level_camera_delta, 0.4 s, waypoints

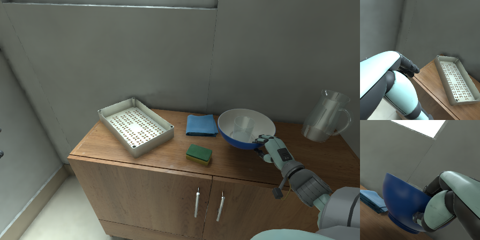R 284 490 493, -21 63 75, -17 -78 61, 0, tips 17 40 122, 21 56 123, 5 54 123, -13 57 122. L -369 260 275, 62 65 44, 69 -17 -70, 96, tips 15 12 123, 21 -106 124, 4 -106 125, -13 -107 122. Camera 591, 0 60 80, 100 -1 0

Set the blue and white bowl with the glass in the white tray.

R499494499505500501500t502526487i499487495m499496498r501495498 L500500499500500500500
